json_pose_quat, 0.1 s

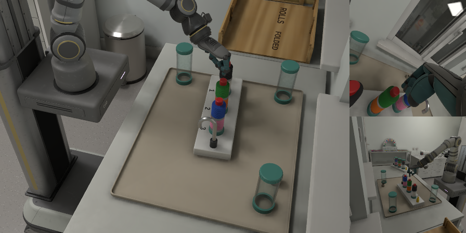R 541 23 191, 22 -3 -98, 85 -49 20, 0, tips 18 37 68, 14 40 105, 5 36 63. Base. Camera 680 -951 969, -20 68 -70, 96 28 0
{"arm": {"position": [0.541, 0.023, 0.191], "rotation": [0.068, 0.860, 0.499, 0.088], "gripper": 0.000, "thumb": [0.018, 0.037, 0.068], "index": [0.014, 0.040, 0.105], "middle": [0.005, 0.036, 0.063]}, "base": [0.000, 0.000, 0.000]}

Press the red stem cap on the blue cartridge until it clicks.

{"arm": {"position": [0.544, -0.008, 0.203], "rotation": [0.073, 0.884, 0.453, 0.084], "thumb": [0.018, 0.038, 0.068], "index": [0.014, 0.040, 0.104]}}
